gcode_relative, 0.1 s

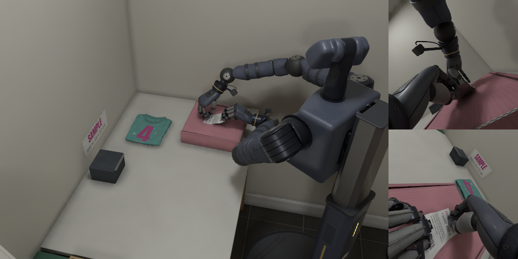R 644 -5 79, 0 0 -100, 31 95 0, 0, tips 14 41 123, 21 51 125, 4 49 125, -12 51 121, -28 53 109. L 572 -49 104, 73 44 -52, -46 -25 -85, 0, tips 16 -39 124, 22 -50 125, 4 -50 125, -12 -47 122, -28 -49 110. Base. Camera -474 1068 1264, 58 -51 -63, -66 -75 0

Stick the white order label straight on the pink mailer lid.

T1 G91 G1 X0.8 Y-0.4 Z-1.1
T1 M100 (thumb) 1.0 6.0 -2.0
T1 M100 (index) -1.0 -3.2 -1.1
T1 M100 (middle) 0.0 -1.1 -0.1
